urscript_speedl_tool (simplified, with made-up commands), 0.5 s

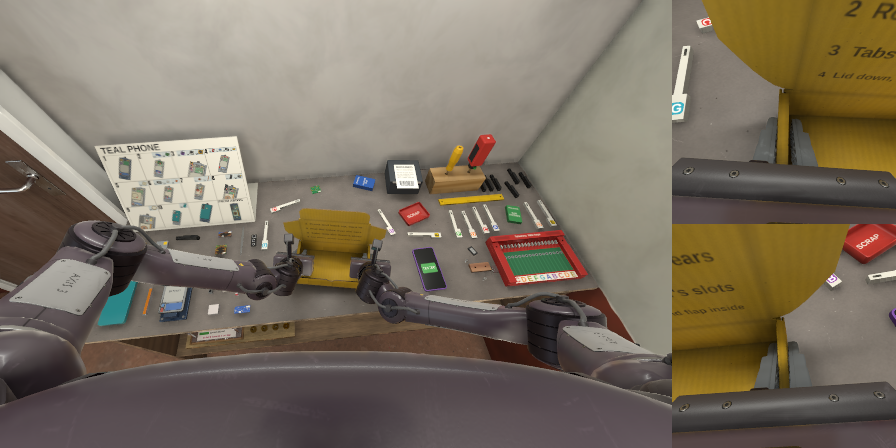R 101 777 373, 7 71 71, 100 0 -10, 9. L -114 788 394, 8 71 70, 99 1 -12, 14. Base. Head 0 57. Camera 1613, 0 84 54, 100 0 0

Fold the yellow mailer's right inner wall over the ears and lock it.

right: speedl(in_tool([-0.018, 0.000, 0.019, 0.01, 0.00, 0.00]), a=5)
right: rq_move(238)
left: speedl(in_tool([0.000, 0.000, 0.000, 0.00, 0.00, 0.00]), a=5)
left: rq_move(224)
set_base([0.000, 0.000, 0.000])
set_head([0.00, 0.00])
